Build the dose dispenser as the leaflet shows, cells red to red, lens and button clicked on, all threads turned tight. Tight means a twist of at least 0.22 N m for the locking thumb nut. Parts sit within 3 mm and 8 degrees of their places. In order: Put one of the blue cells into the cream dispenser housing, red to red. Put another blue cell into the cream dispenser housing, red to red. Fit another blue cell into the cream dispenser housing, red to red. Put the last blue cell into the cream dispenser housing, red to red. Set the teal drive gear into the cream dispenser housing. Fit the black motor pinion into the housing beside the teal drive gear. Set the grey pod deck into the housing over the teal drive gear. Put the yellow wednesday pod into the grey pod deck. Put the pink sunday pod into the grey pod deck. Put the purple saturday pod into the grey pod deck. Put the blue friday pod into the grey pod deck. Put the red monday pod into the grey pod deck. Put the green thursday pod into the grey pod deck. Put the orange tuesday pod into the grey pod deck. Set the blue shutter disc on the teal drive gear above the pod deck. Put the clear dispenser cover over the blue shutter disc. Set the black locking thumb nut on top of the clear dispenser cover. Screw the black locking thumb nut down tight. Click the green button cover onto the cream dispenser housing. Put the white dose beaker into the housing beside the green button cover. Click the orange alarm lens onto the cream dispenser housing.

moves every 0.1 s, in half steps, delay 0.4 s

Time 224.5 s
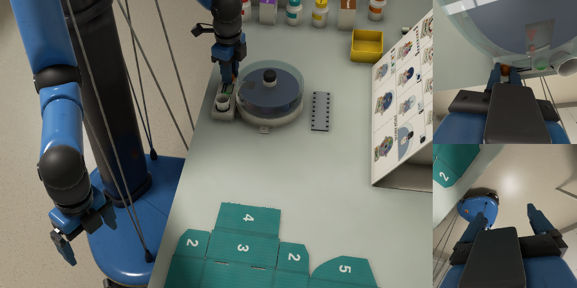C548 R424747406500600500434500425094e405706481 L494773551500600500445500417020e448701615

L500498500
hold
L500490498
L500464500
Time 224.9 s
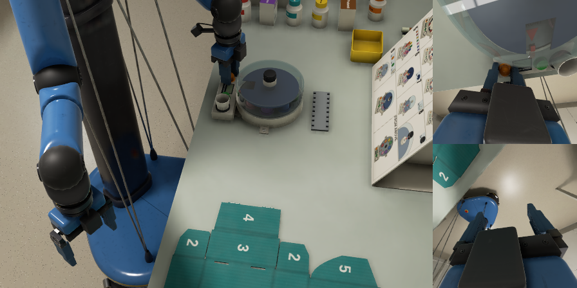C548 R424747406500600500434500425094e405706481 L494773551500600500445500417032e448701615

L500436500
L500414500
L496406493500500500537
L489408478
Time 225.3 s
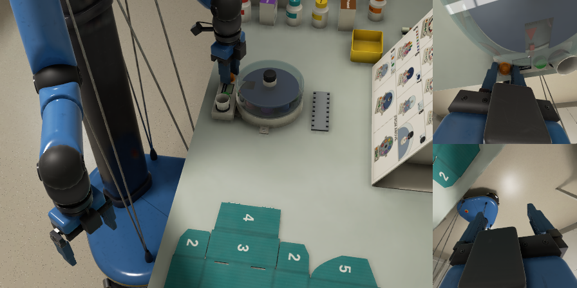C548 R424747406500600500434500425094e404706481 L494769551500600500445500417032e447701615

L478422458
L466450434
L456476416
L452492409
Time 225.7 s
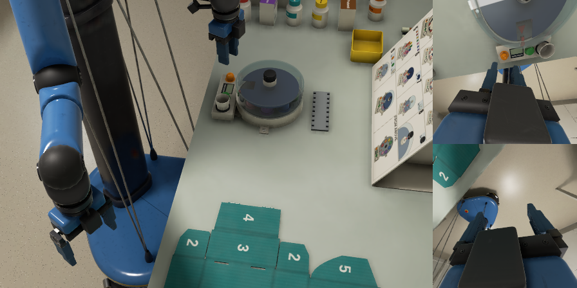C548 R424747406500600500434500425094e405706481 L492749549500600500445500417032e450701615

L449498405498500500500
L449500405496500501500
L450500411494500501500
L454500418
